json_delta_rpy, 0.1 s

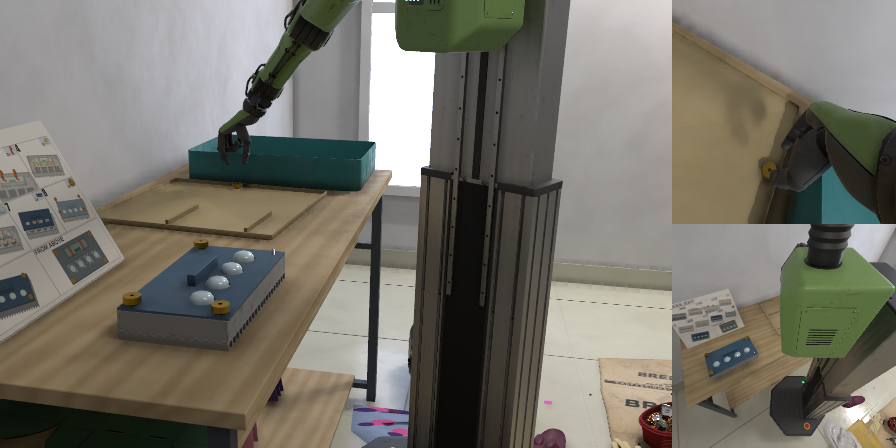R -63 -752 83, 2 11 -99, 44 -89 -9, 20, tips 15 22 124, 15 71 125, 6 44 74, -10 40 66. Base. Camera 1100 730 461, -70 -66 -28, -69 72 2

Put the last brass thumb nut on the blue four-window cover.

{"arm": {"position": {"x": 0.0, "y": -0.2, "z": -8.7}}}
